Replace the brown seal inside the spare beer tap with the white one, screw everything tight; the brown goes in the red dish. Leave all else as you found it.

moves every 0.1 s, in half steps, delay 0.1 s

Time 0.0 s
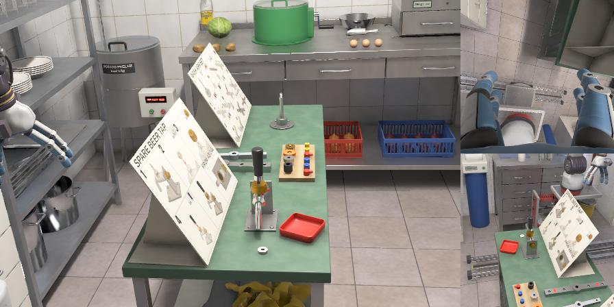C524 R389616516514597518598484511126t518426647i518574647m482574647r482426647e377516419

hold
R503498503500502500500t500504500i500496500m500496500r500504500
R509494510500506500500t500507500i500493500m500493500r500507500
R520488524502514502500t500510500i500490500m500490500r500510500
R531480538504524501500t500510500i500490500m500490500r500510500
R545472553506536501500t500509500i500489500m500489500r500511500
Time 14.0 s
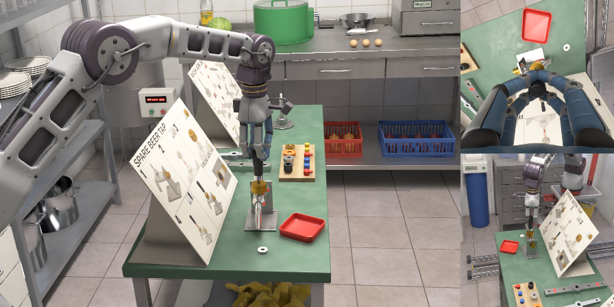C524 R509634555500600500475500403000t519496645i518507645m482506645r482495646e440554493

R500496500500388500500t499519489
R500498500500380500500t499520488i500469480m500470480r500532478
R500498500502380500500t499522486i500466477m500466477r500535475
R500496500502378502500t499525483i500463472m500463472r500538470
R500496500500378502500t499526482i500461470m500462470r500540468
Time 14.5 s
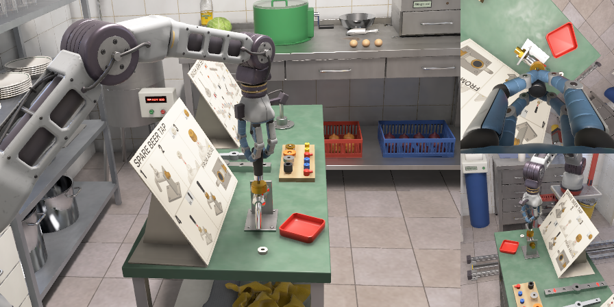C524 R509634555500600500570500428000t519497645i518506645m482505645r482495646e440554493

R500498502500378500500
R500496502502378500500i500461471m500462471
R500496500502378500500
R500496500502378500500
R500496502500378500500
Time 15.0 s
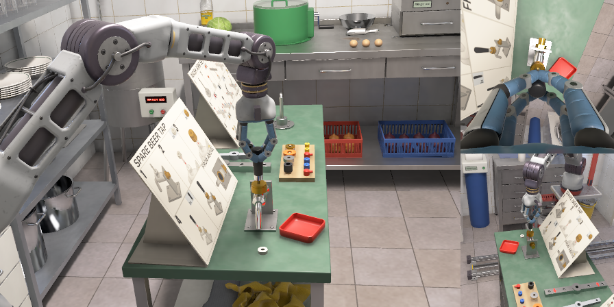C524 R509634555500600500596500528000t519497644i518506645m482505645r482496646e439554493

R500496502500378500500
R498496502500378502500
R498496500502380502500
R500498500502380502500
R500496500502378500500
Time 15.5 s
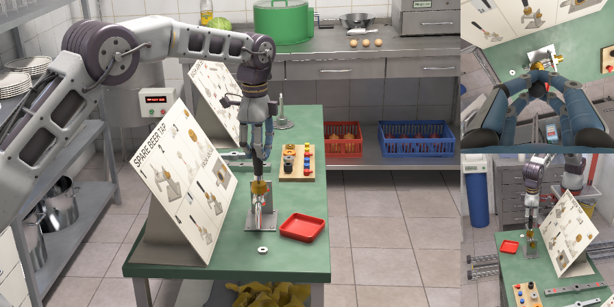C524 R509634555500600500522500598000t519497644i518506645m482505645r482495646e440554493

R498496502500378500500
R498496500500378500500
R498496500500378500500
R500496500502378500500
R500496500500378502500
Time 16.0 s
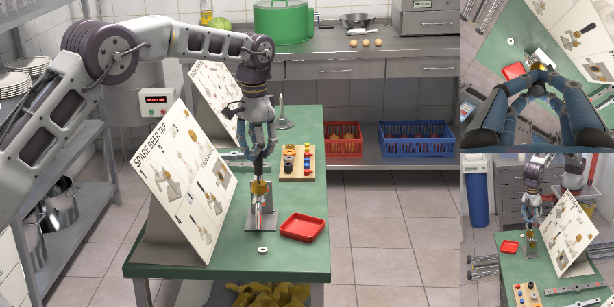C524 R509634555501600500424500565000t519497644i518506645m482505645r482495646e439554493

R500496500500378502500
R498498500500378500500
R498496500502382500500
R498496500500404500500
R500496500500432500500
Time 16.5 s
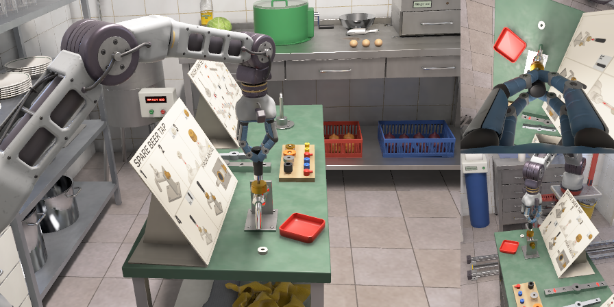C524 R509634555500600500404500470000t519497644i518506645m482505645r482495646e440554493

R500498500500464500500t499524484i500464474m500465474r500537472
R500498500500486500500i500463473m500464473r500538471
Rt499520488i500469480m500470480r500532478
Rt499518489i500471482m500472482r500530480
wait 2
R500496500
hold
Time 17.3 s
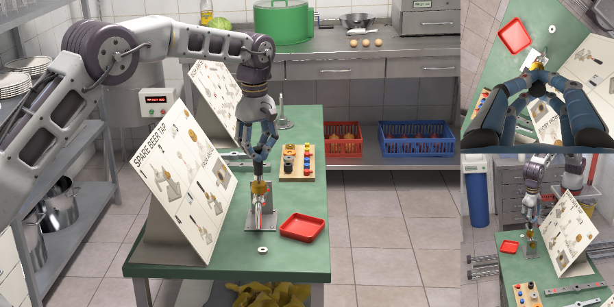C524 R509634555500600500411500455000t519496645i518506645m482505645r482495646e440554494

hold
Rt499515491i500474485m500475485r500527483
R498496500500502500500t499504496i500488493m500489493r500512492
R498496500500512500500t499491501i500504500m500506500r500494499
R500496500500526500500t499487502i500511501m500512501r500488500
R500496502500548500500t499488502i500512502m500511502r500488501
R500498500500568500500t500491502i500512502m500510502r500489502
R500502500500592500500t500497501i500505501m500504501r500495501
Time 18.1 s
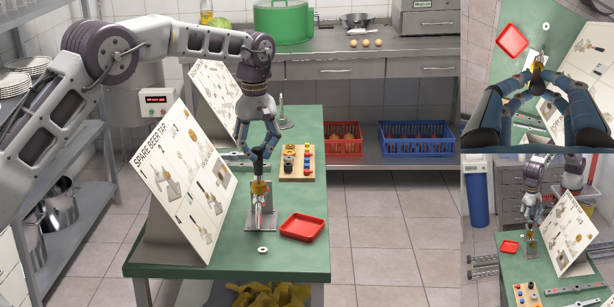C524 R509633555500600500401500485018t518483646i518517647m482516646r482484646e439554494

R500500498500610500500t501500500i500501500r500499500
R500500500498620500500t500501500r500501500
R500500500498622500500
R500502500498622500500i500499500
R500500500500622500500
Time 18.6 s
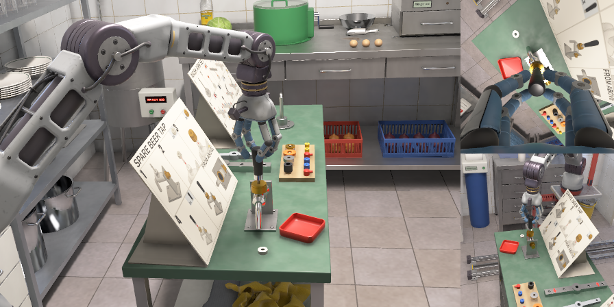C524 R509633555500600500436500577020t518482647i518518647m482518647r482483646e439554494

R500500500500622500500
R500500500500622500500
R500500500498622500500
R500500500498622500500
R500500500500622500500
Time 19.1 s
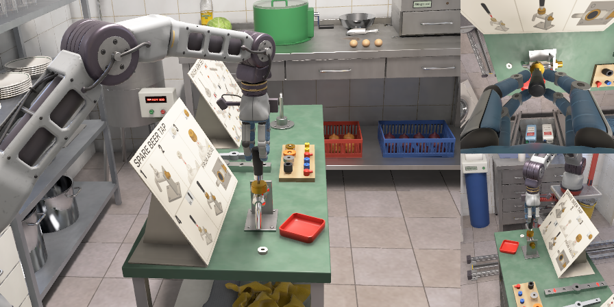C524 R509633555500600500538500592019t518482647i518517647m482518647r482483646e440554494

R500500500500622500500
R500500500500622500500
R500500500498620500500
R500500498498620500500
R500500500498622500500
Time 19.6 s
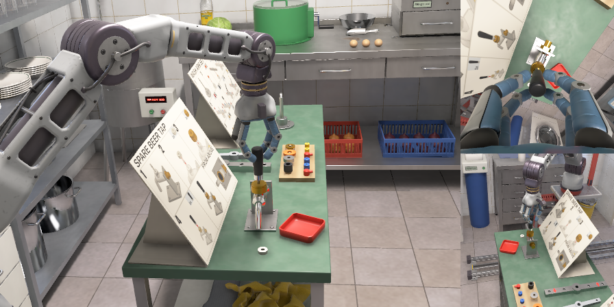C524 R509633555500600500599500511019t518482647i518517647m482518647r482483646e440554493

R500500500500622498500
R500500500500622498500
R500500500500622500500
R500500500500622500500
R500500500498622500500
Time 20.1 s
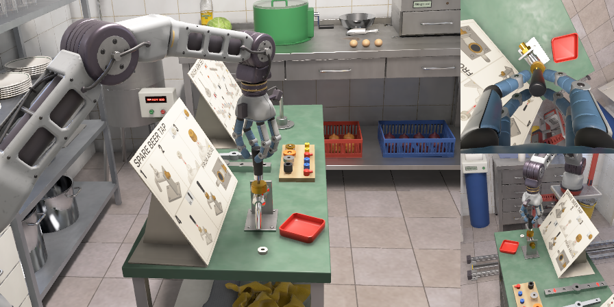C524 R509633555500600501556500417019t518482647i518517647m482518647r482483646e439554493

R500500500498622500500
R500500500500622500500
R500500500500618500500
R500500500498596500500
R500502500498568500500
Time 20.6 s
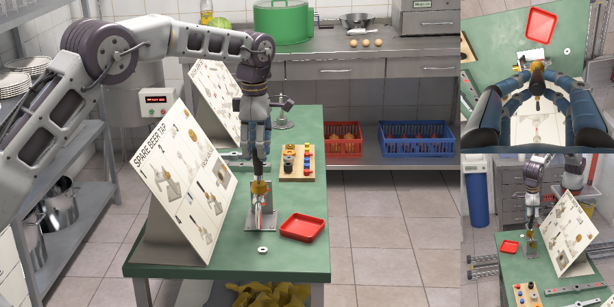C524 R509634555500600500459500409019t518482647i518517647m482518647r482483646e440554493

R498500500500536500500
R500500500500514500500
hold
R500500500
hold
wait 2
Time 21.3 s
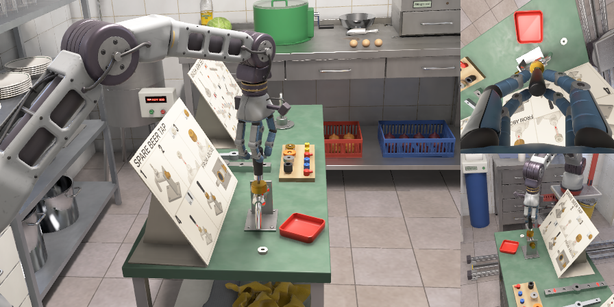C524 R509633555500600500445500417019t518482647i518517647m482518647r482483646e440554493

R500502500
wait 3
Rt500502500i500498500m500498500r500501500
Rt500506500i500495500m500495500r500505500
R500500500500498500500i500495500
Rt500506500i500495500m500495500r500505500
Rt500506500i500495500m500495500r500505500
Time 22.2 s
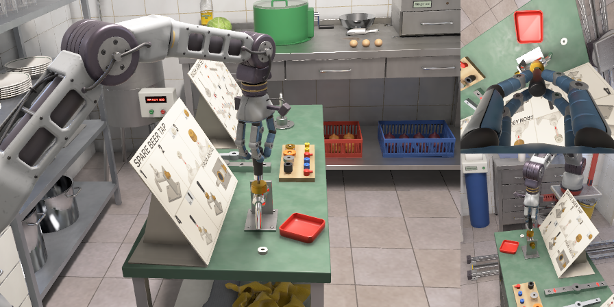C524 R509634555500600500446500416010t518488647i518513647m482514647r482487647e440554493

Rt500506500i500495500m500495500r500505500
R500500500500498500500t500500499i500494500m500495500r500505500
R500500500500496500500t500499499i500499499m500495500r500505500
R500500500500488500500t500503499i500497499m500498499r500502499
R500500500500476500500t500516494i500481490m500483491r500517491
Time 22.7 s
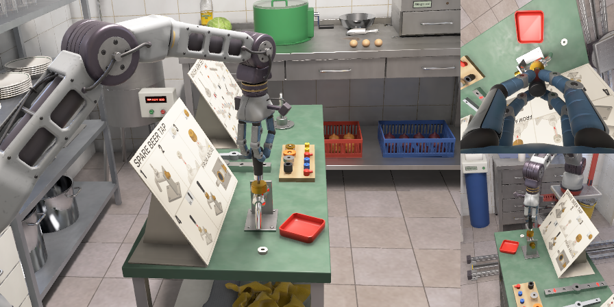C524 R509634555500600500447500415005t519490647i518510647m482508647r482492647e440554493

R500500500500454500500t500525488i500468481m500471482r500529482
R498498500502430500500t500524487i500468480m500470481r500530481
R498498500502406500500
R500498500502390500500
R500498502500380500500t499523485i500466477m500468478r500532478
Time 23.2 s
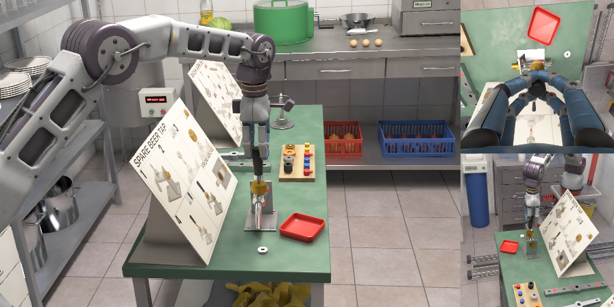C524 R509634555500600500502500400000t519497646i518507646m482505645r482495645e439554493

R500496502500378500500t499525483i500463473m500465474r500535474
R500498502502378500500t499528480i500460469m500462470r500538470
R500496500502378500500t499527481
R500496500502378500500
R498496502500378500500r500538471
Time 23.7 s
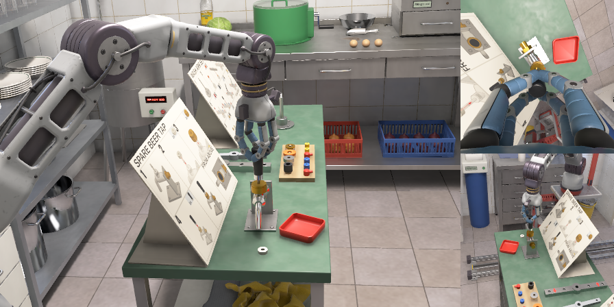C524 R509634555500600500589500455000t519497645i518507646m482505645r482495645e439554493

R500496502500378502500
R500496502500378502500
R500496502502380502500
R498496502502380500500
R498496502502378500500
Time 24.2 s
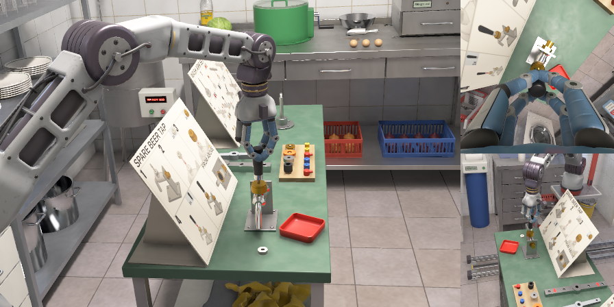C524 R509634555500600500583500556000t519497645i518507645m482505645r482495645e440554493

R498496502502378500500
R498496502500378500500
R498496500500378500500
R498496500500378502500
R498496500500378502500
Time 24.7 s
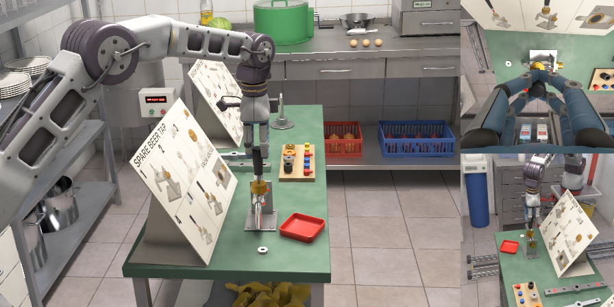C524 R509634555501600500489500599000t519497645i518507645m482504645r482495645e439554493

R498496500500378500500
R498496500502378500500
R498496500502378502500
R498496500500378502500
R498496500500378500500
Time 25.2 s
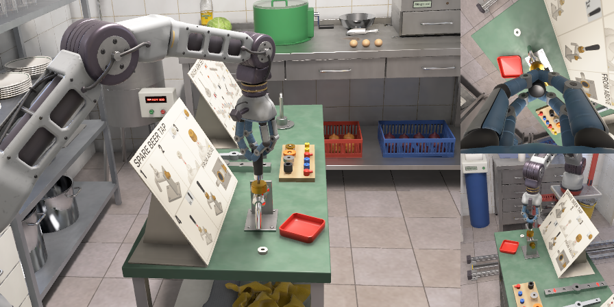C524 R509634555500600501407500537000t519497645i518507645m482504645r482495645e440554493

R498496500500384500500
R498496500500404500500
R498496500500430500500
R498496500502462500500
hold
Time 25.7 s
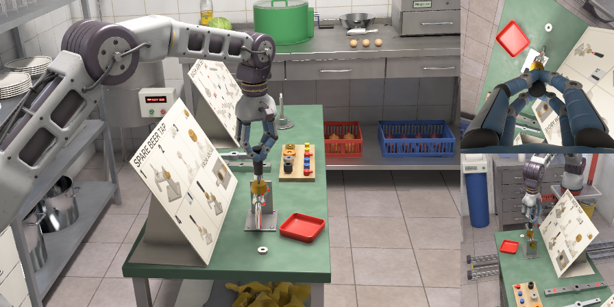C524 R509634555500600500410500457000t519497645i518507645m482504645r482495645e439554493

hold
hold
Rt499524484i500463474m500466475r500535475
R500496500500504500500t499510493i500480488m500482489r500518489
R500496500500512500500t499492500i500502499m500504499r500496499
R500498500500526500500t499486502i500511501m500513502r500488502
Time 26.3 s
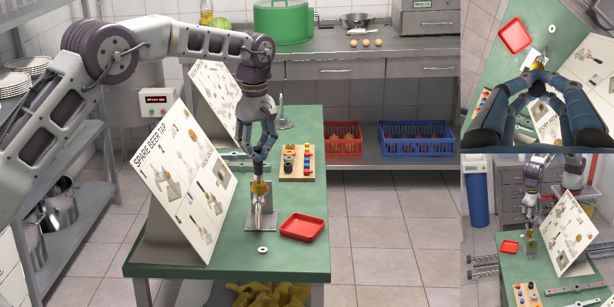C524 R509634555500600501409500458000t519495645i518506645m482505645r482494645e439554493

R500496502500548500500t499488502
R498498502498570500500t499490502i500512502m500511502r500489502
R498502500498594500500t500497500i500506501m500505501r500495501
R500502498498610500500i500501500m500501500r500498500
R502500498500620500500
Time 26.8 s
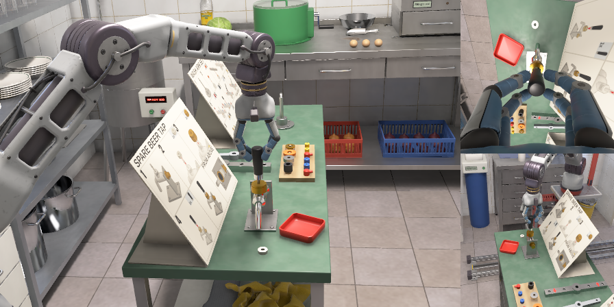C524 R508633555500600500403500523020t518483647i518518647m482518647r482482647e439554493

R500500500500622500500
R500500500498622500500
R500500500498622500500
R500502500498622500500
R500500500500622500500
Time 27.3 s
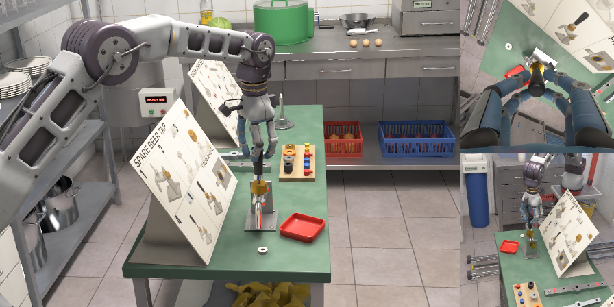C524 R509633555500600500475500597019t519483646i518518646m482517647r482482647e439554494

R500500500500622500500
R500500500500622500500
R500500500498622500500
R500500500498620500500
R500500500498620500500
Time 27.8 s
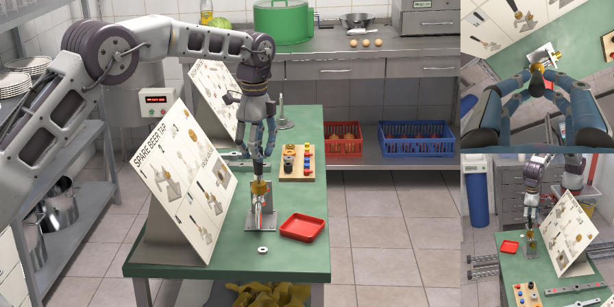C524 R509633555500600500573500568019t519483646i518518646m482517647r482482647e440554494

R500500500500622498500
R500500500500622498500
R500498500500622500500
R500500500500622500500
R500500500498622500500
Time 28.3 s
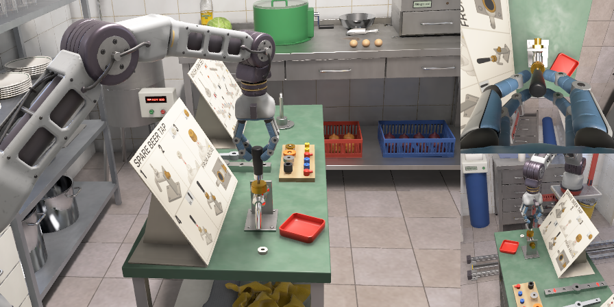C524 R509633555500600500595500468019t519483646i518518646m482517647r482482647e439554493

R500500500498622500500
R500502500500622500500
R500500498500622498500
R500500500498622500500
R500500502498622500500
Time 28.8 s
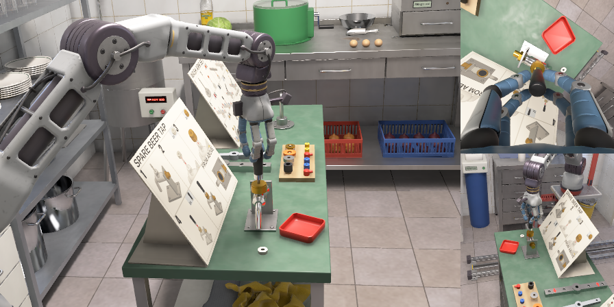C524 R509633555500600500516500401019t519483646i518518646m482517647r482482647e439554493

R500500500500618500500
R498498500500596498500
R500500500500568500500
R500500500500536500500
hold
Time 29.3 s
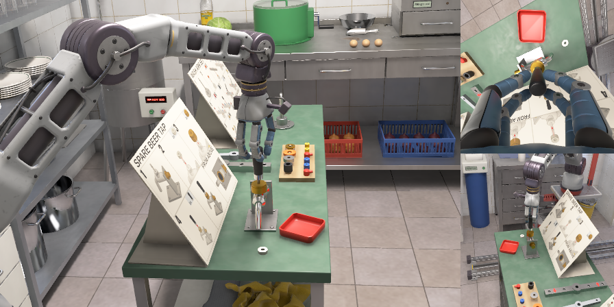C524 R509633555500600501446501416019t519483646i518518646m482517647r482482647e439554493

R500500500
hold
Rt500501500i500499500m500498500r500502500
Rt500505500i500495500m500495500r500505500
Rm500495500r500505500
Rt500505500i500495500m500495500r500505500
Rt500505500i500495500m500494500r500505500
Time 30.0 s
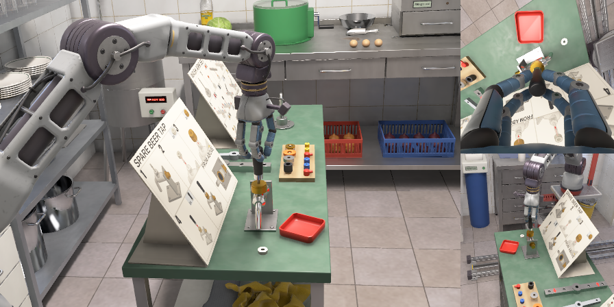C524 R509633555500600501445501416011t519487646i518514647m482513647r482486647e439554493

R500500500500498500500t500504500i500495500m500495500r500505500
Rt500505500i500495500m500494500r500505500
Rt500499500i500500499m500494500r500506500
R500500500500498500500t500501499i500497499m500498499r500502499
R500500500500488500500t500513494i500481491m500482491r500517491
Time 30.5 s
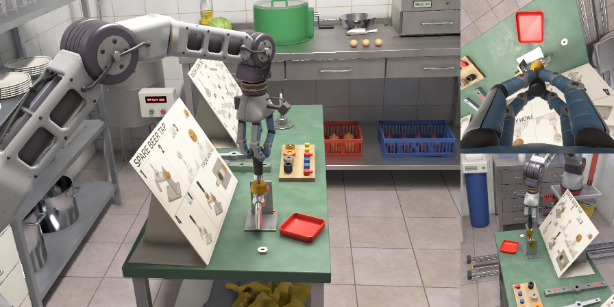C524 R509633555500600501446501416005t519490647i518511647m482507648r482492647e439554493

R500500500500474500500t500523488i500468482m500471481r500528482
R500500500500452500500t500522488i500468481m500469480r500530481
R498498502500432500500t499521488i500469480m500468479r500532480
R500498502500408500500t499519489i500471482m500471481r500529482
R500498502500390500500t499520488i500469480m500469479r500531480
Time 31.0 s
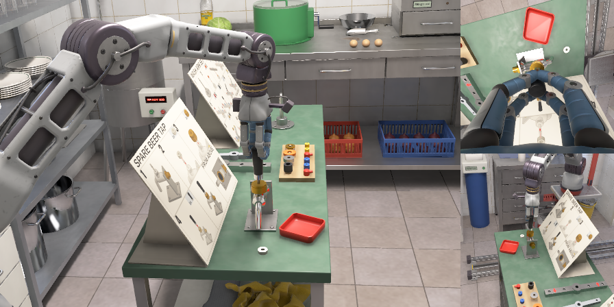C524 R509634555500600500483500402000t519496645i518506645m482505646r482495645e439554494

R500498500502380500500t499522486i500465476m500465475r500534476
R498498500502378502500t499525483i500462472m500462471r500537472
R498498500500378502500t499526482i500461470m500461469r500539470
R500498502500378500500
R500498502502378500500
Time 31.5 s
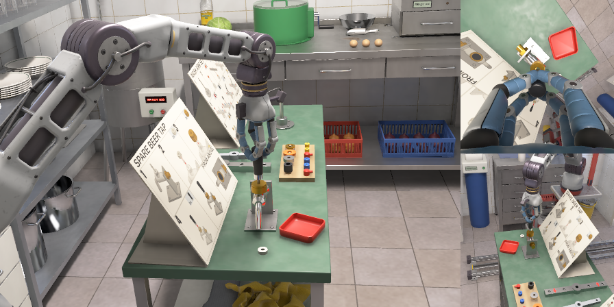C524 R509634555500600500577500437000t519496644i518506645m482505646r482495645e440554494

R500496500502378500500
R498496500502378500500
R498498502500378500500
R500498502500378502500
R500496502500378502500
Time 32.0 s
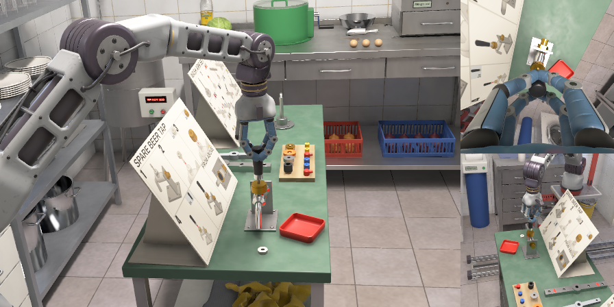C524 R509634555500600500592500538000t519496644i518506645m482505646r482495645e439554494

R498496500502378502500
R498498500502378500500
R498498502502378500500
R498496502500378500500
R498496502500380500500
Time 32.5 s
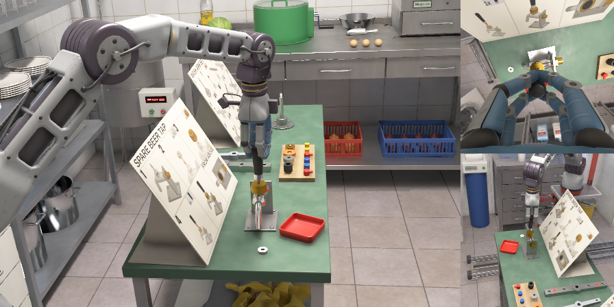C524 R509633555500600500510500599000t519496644i518506645m482505645r482495645e439554493

R498498500500380500500
R498498500500378502500
R498496500500378502500
R498496500502378500500
R498498500502378500500
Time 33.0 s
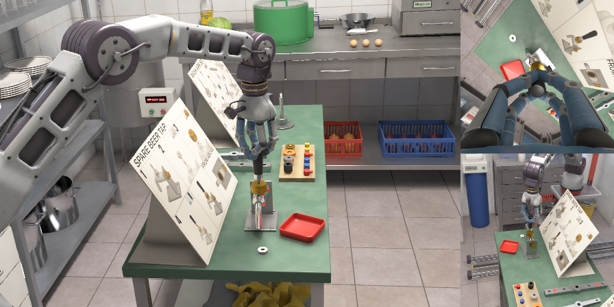C524 R509633555500600500418500557000t519496644i518506645m482504645r482495645e439554493

R498496500500378500500
R498496502500382500500
R498498500500404500500
R498498500500432500500
R498498500500462500500
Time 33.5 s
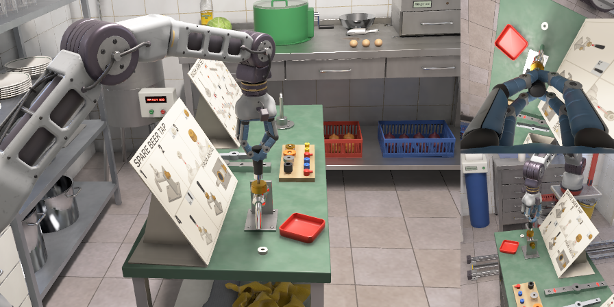C524 R509633555500600500406500465000t519496644i518506645m482504645r482495645e439554493

hold
hold
hold
Rt499522486i500466475m500465474r500534475
R500498500500504500500t499504495i500486490m500487490r500513490
R500498500500514500500t499482501i500514500m500515500r500485500
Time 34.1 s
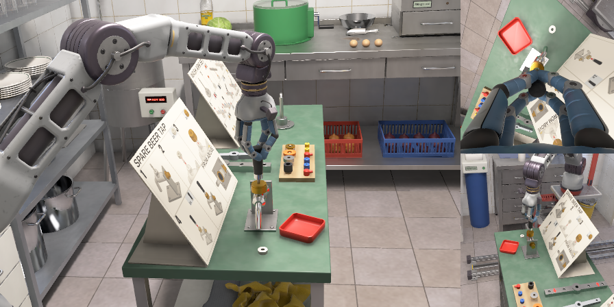C524 R509633555500600500411500455000t519496644i518506645m482505645r482495645e439554493

R498498502500526500500t499477502i500525501m500526501r500475501
R500496502500548500500t500475503i500527503r500475503
R500498500500570500500i500521502m500519502r500481502
R500500498500594500500t500494501i500508501m500507501r500493501
R500500500500610500500t500499500i500501500m500502500
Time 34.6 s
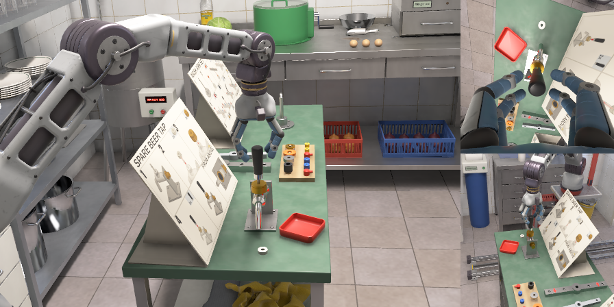C524 R509633555500600501400500503047t519469647i518532646m482530647r482469647e439553493

R500500500498618500500
R500502500498620500500
R500500500500622500500i500499500
R500500500500622500500
R500500498500620500500
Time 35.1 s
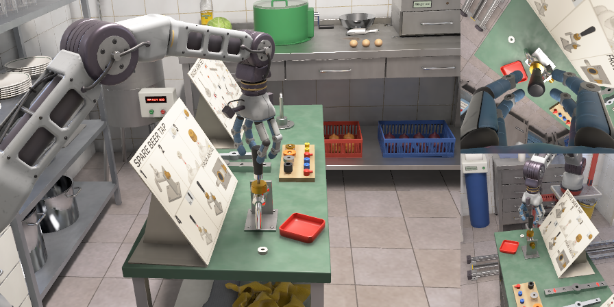C524 R509633555500600500454500589046t519469646i518531647m482530646r482469647e439554493

R500502500498620500500
R498502500500620500500
R497502503500622500500
R495502503500622500500
R497504507498620500500
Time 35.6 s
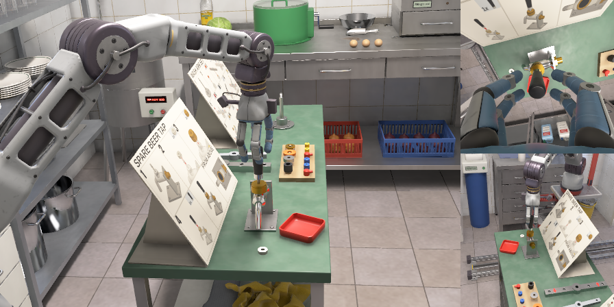C524 R508633555500600500556500583045t519469646i518531647m482530646r482469647e439553494

R500504508498620500500
R502504510500622500500
R506504509500622500500
R510504508500620500500
R514506507498620500500
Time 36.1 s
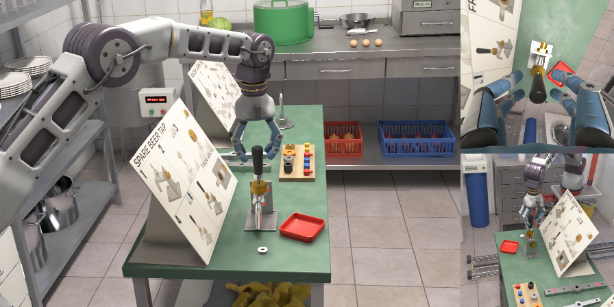C524 R509635558500600500600500491045t519469646i518531647m482530646r482469647e440556495

R515504503498622498500
R516504496500622498500
R514502491500620498500
R511502487500620500500
R508502488500616500500
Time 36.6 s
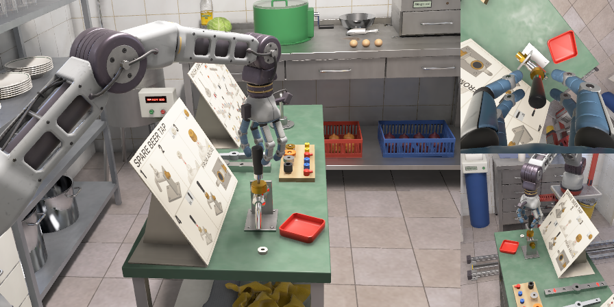C524 R513636557500600500540500408045t519469646i518531647m482530646r482469647e443558495

R503500487500596500500
R502500491500568500500
R501500494498538500500
hold
hold
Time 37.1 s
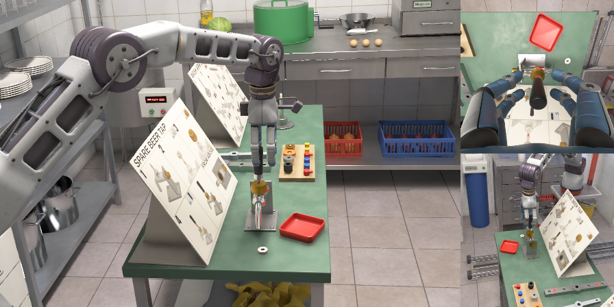C524 R513636555500600500488500401045t519469646i518531647m482530646r482469647e443558494

hold
Rm500494500r500507500
Rm500496501r500505501
Rm500496501r500505501
Rm500495501r500506500
Rm500494500r500507500
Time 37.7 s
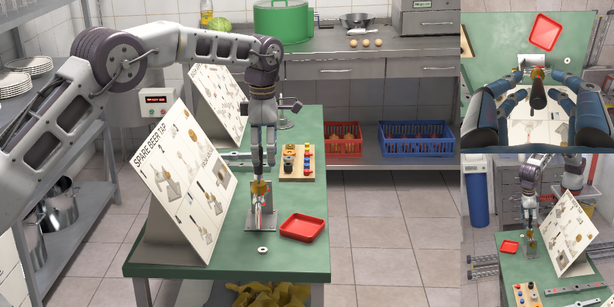C524 R513636555500600500488500401045t519469646i518531647m482526647r482475648e443558494

Rm500494500r500507499
Rm500493499r500507499
Rm500493499r500507499
Rm500493499r500507499
Rm500493499
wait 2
R500500502500488500500
